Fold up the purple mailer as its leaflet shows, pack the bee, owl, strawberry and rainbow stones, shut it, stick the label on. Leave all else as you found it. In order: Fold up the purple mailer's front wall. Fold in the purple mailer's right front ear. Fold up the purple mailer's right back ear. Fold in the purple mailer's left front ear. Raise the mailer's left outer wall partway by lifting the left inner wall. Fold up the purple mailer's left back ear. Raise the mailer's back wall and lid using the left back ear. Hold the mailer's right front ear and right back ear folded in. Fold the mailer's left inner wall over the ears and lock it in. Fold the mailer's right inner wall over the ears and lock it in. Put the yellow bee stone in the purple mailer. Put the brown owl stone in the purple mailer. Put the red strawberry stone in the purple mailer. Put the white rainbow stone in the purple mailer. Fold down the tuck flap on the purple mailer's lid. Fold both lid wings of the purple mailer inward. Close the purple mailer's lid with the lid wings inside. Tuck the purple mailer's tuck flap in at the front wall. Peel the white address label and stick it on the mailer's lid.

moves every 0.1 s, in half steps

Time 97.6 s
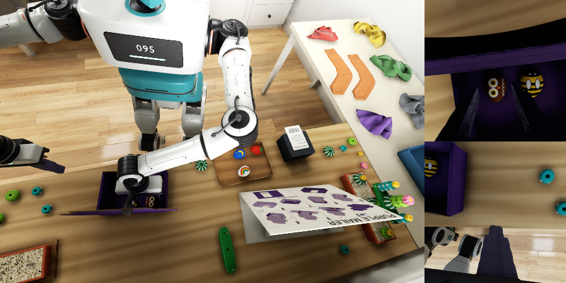C565 R389674294518598501402518496000e335608357 L461690272501599483400500492056e528603306

L531434516501484502500
L558446529503474503500
L583470540503466503500
L601492549505462503500e593480521
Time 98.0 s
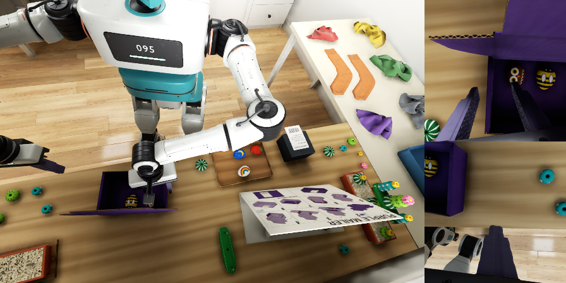C565 R389674294518598501402518496000e335608357 L475680279502599484404498472056e541595308

L607504554505458503500e597486529
L609508555505456503503e595494536
L609510555505456503500
L607508554505456503500
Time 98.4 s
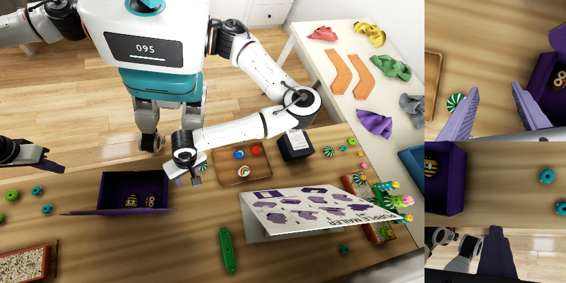C565 R389674294518598501402518496000e335608357 L498682291503599488418495442059e563594316

L609508555507456502500
L607508554507456502500
L607508554505456503500
L609508555505456503500
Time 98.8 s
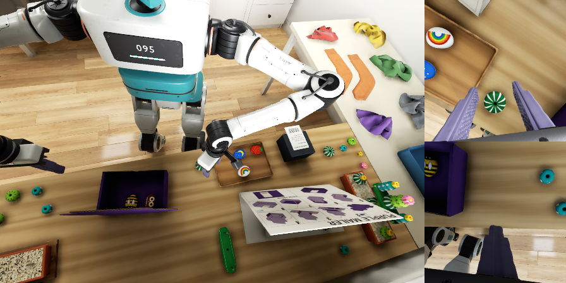C565 R389674294518598501402518496000e335608357 L522683304503600493442496419059e584596333

L607506554505456503500
L607506554504458502500
L607508554504460502500
L607508554504460502500
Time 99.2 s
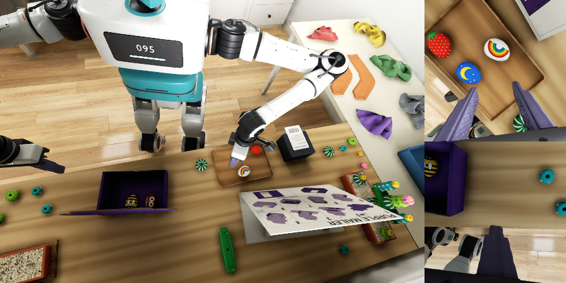C565 R389674294518598501402518496000e335608357 L545684316501600496470497405059e600602361

L607506554504464502500
L607506554506468501500e512534636
L607508554504470502500
L599508550504472502500
